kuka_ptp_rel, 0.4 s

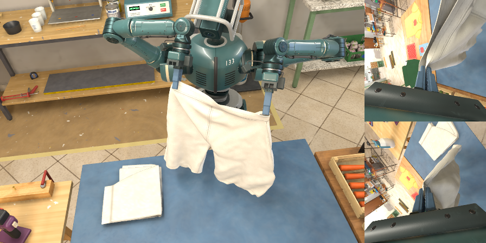R joints 155 37 -102 113 -67 97 3, 366 -151 573, 55 -17 -82, -75 33 -57, 4. L joints 135 44 -95 103 -86 79 -45, 501 157 571, 68 -13 -72, -69 23 -69, 3. Torso joints 479. Base. Camera 1243 -32 1289, -69 -9 -72, -6 100 -6

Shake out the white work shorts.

R: PTP_REL {A1 1.67, A2 0.93, A3 -1.67, A4 1.47, A5 1.05, A6 3.07, A7 7.62}
R: GRIP(5.8)
L: PTP_REL {A1 -4.21, A2 -6.56, A3 0.11, A4 -5.04, A5 -4.40, A6 -6.64, A7 -3.10}
L: GRIP(4.1)
